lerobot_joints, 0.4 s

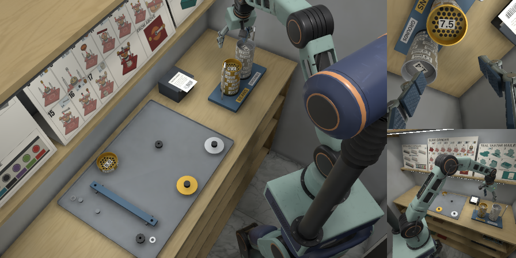R joints -5 38 -7 76 3 49 3, 693 0 263, 29 -2 -96, 8 100 0, 91. Torso joints 386. Base. Camera -323 571 1252, 55 -22 -81, -37 -93 0
{"j1.pos": -4.8, "j2.pos": 38.2, "j3.pos": -6.6, "j4.pos": 76.0, "j5.pos": 3.5, "j6.pos": 49.2, "j7.pos": 2.7, "grip.pos": 66, "t1.pos": 386.0, "forward.pos": 0.0, "left.pos": 0.0, "turn_left.pos": 0.0}

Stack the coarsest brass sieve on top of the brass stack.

{"j1.pos": -15.3, "j2.pos": 33.3, "j3.pos": -6.8, "j4.pos": 86.9, "j5.pos": 0.4, "j6.pos": 40.7, "j7.pos": 10.1, "grip.pos": 66, "t1.pos": 386.0, "forward.pos": 0.0, "left.pos": -0.2, "turn_left.pos": 0.0}
